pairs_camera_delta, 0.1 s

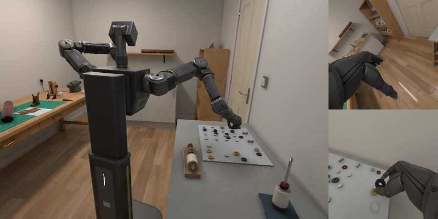R 401 101 1083, 9 72 69, 97 9 -22, 14, tips 13 21 104, 13 57 105, 5 37 55, -8 35 50, -18 34 45. L -325 -293 1481, -2 95 31, -38 28 -88, 81, tips 13 10 103, 18 -89 104, 3 -89 105, -11 -90 102, -24 -88 86. Base. Camera 626, 2 -95 -31

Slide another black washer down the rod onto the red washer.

R: position x=+3 y=+10 z=-74 rotation rx=-0.2 ry=+9.4 rz=+3.2 grip=-14 thumb thumb_x=+1 thumb_y=+6 thumb_z=-1 index index_x=+1 index_y=-5 index_z=-2 middle middle_x=+0 middle_y=+0 middle_z=+0 ring ring_x=+0 ring_y=+0 ring_z=+0 little little_x=+0 little_y=+0 little_z=+0 | L: position x=+0 y=+0 z=+0 rotation rx=+0.1 ry=+0.0 rz=+0.0 | base forward=+0 left=+0 turn_left=+0.0
